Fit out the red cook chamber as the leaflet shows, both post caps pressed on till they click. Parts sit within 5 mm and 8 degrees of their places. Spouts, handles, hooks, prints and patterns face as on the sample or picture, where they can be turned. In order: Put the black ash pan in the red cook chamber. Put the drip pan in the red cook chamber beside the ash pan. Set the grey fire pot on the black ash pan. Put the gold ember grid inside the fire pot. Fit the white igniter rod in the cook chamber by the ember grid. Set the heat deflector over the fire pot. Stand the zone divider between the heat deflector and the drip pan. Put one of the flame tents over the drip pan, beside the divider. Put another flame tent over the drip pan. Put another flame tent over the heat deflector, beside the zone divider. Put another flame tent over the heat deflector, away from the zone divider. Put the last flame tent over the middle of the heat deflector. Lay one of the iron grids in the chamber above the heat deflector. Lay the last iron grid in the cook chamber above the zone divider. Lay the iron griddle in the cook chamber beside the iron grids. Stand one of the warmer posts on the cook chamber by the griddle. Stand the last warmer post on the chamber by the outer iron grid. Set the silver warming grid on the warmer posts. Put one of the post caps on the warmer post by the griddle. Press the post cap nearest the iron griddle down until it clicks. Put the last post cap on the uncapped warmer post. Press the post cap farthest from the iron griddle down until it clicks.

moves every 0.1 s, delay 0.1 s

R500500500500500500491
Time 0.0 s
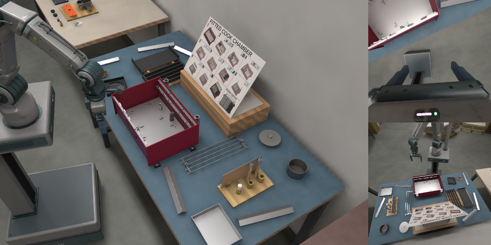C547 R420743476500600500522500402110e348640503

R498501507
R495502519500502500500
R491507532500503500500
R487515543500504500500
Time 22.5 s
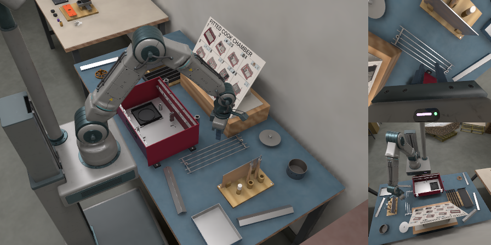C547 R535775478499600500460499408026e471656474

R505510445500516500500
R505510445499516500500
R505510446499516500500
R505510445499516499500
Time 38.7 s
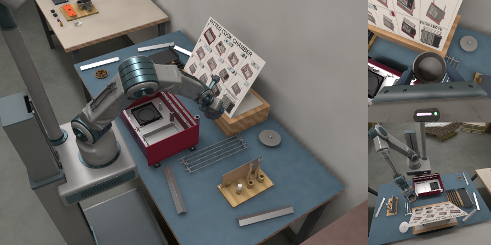C547 R524762515527583549588499453078e466656434

R456499522501481500500
R455500522500481500500
R454502521500480501500
R453503521500480501500
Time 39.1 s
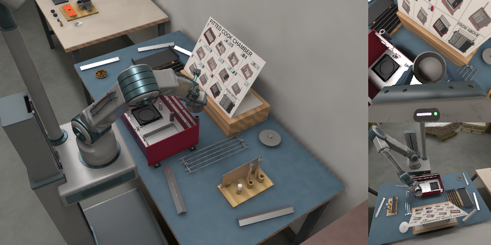C547 R505762525512583555598499480078e468659431

R452505522501481500500
R450507523501481500500
R449508524500481500500
R448508523500481500500
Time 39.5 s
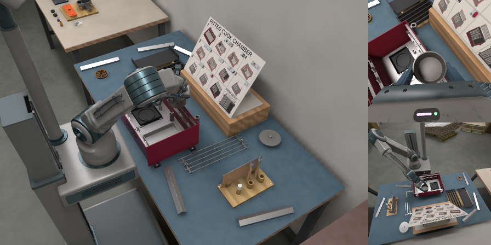C547 R484765534496583556600500508078e473661436

R448511523500482500500
R450515522500483501500
R454523520500485501500
R459532518500486500500
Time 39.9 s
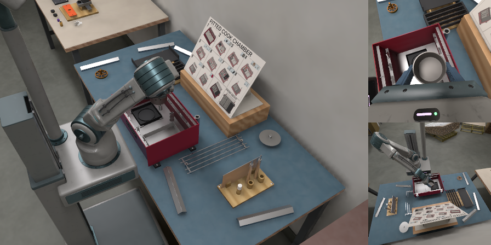C547 R463771544481583553594500534078e479662452

R467541514500488500500
R477545509500490500500
R488540504500494500500
R496531501
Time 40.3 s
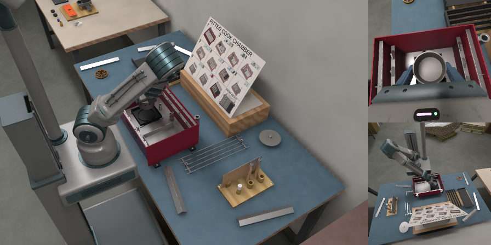C547 R450789550472583549587500549078e484669476

R500517499
hold
hold
hold
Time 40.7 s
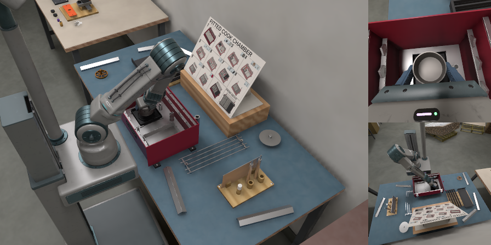C547 R450795550472583549587500550078e484670481

R500506500
R500512499
R500513499
R500511499
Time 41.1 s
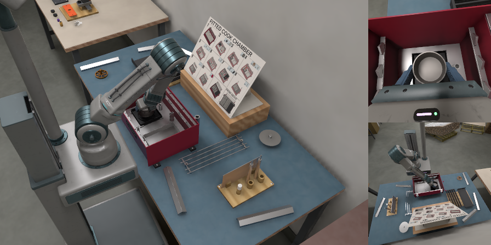C547 R450798550472583549587500550078e485673484

R500510499
R500509500
R500505500
hold
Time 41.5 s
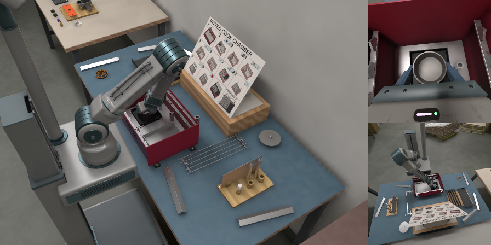C547 R450803550472583549587500550078e486675488

hold
hold
R500500500500500500510
hold
hold
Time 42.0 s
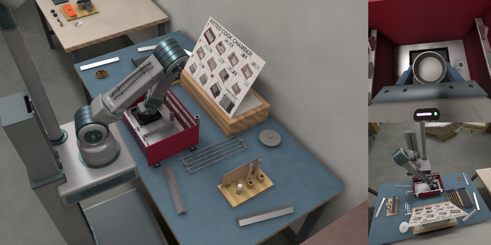C547 R450803550473583549587500550088e486675488

hold
R499498500
R499488500
R499475500
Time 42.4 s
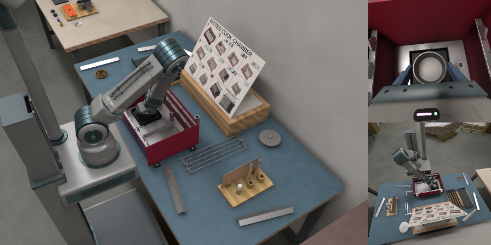C547 R450801550472583549587500550088e485674487

R498461502
R495452506499501499460
R489452513498501498460
R482457520496502498460
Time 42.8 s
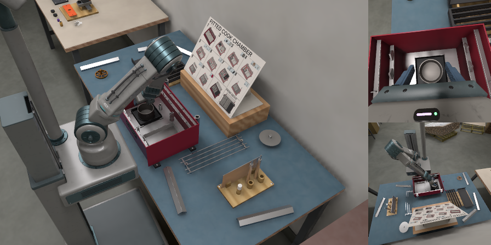C547 R447782552474584548587499549049e478662475

R477466529495503498485
R472476535495503498500
R468486538494503497500
R467494539493504497500
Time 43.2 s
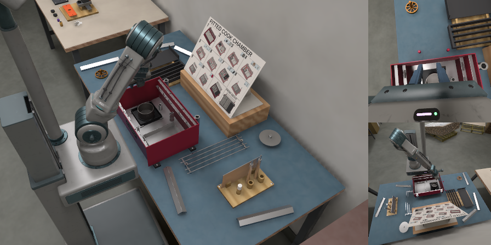C547 R436771566480589542589500545034e463653486

R466500540493504496500
R467503540493504496500
R466505539492504496500e469509545
R466508538492505496500
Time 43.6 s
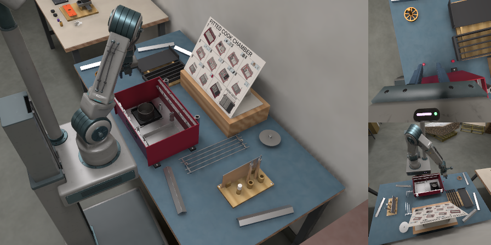C547 R420773585488594531592500538034e447654506

R467511538492505496500
R467513538492504497500
R468516537491504497500
R468517537492505497500
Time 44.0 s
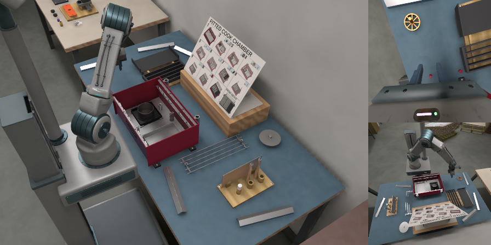C547 R408778600493598520594500533034e437664525

R467519536492505497500
R468520536493504497500
R470522536493504498500
R469522536494503498500
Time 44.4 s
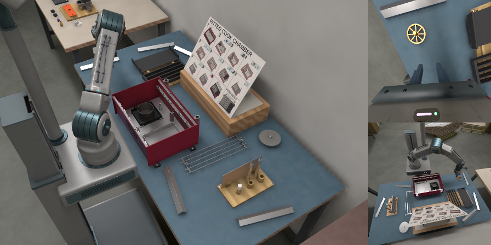C547 R394787615498600509596499527034e425681542

R470524535494503498500
R471524534495503499500
R478522527497502499500
R485517519499501499500
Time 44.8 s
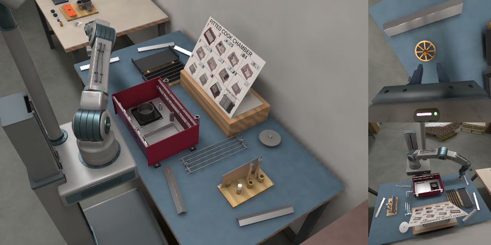C547 R382797629501600500597499523034e412704553

R493509509500501500500
hold
R501499501
hold
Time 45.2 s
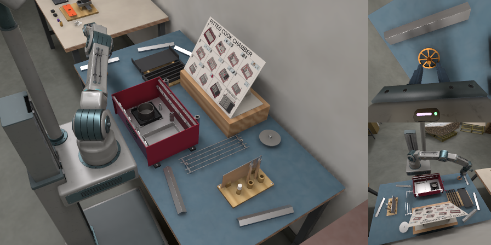C547 R381799631501600500597499522034e409709554

hold
R499507501
R498514502
R498518502
